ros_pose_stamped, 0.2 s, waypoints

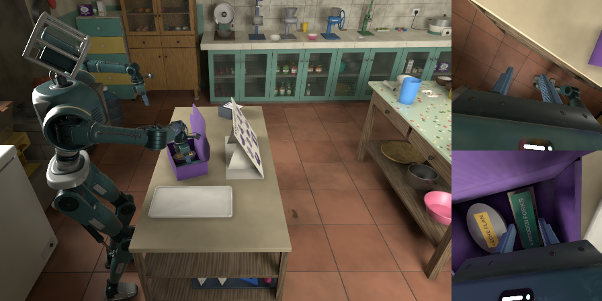R 504 -46 53, 17 0 -99, 4 -100 1, 48. L 363 417 211, 21 -1 -98, -1 -100 1, 55. Base. Camera 301 -1350 980, 25 79 -55, 95 -31 -1
right_pose: {position: {x: 0.5036, y: -0.0464, z: 0.0535}, orientation: {x: 0.996, y: 0.023, z: 0.086, w: 0.003}}
right_gripper: {position: 0.0478}
left_pose: {position: {x: 0.3626, y: 0.4166, z: 0.2109}, orientation: {x: 0.994, y: -0.003, z: 0.105, w: 0.004}}
left_gripper: {position: 0.0546}
base: {forward: 0.0000, left: 0.0000, turn_left: 0.000}

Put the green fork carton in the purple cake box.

right_pose: {position: {x: 0.4990, y: -0.0479, z: 0.0928}, orientation: {x: 0.996, y: 0.023, z: 0.085, w: 0.002}}
left_pose: {position: {x: 0.3872, y: 0.3700, z: 0.2043}, orientation: {x: 0.994, y: -0.001, z: 0.114, w: 0.000}}
left_gripper: {position: 0.0339}
base: {forward: 0.0000, left: -0.0001, turn_left: 0.000}
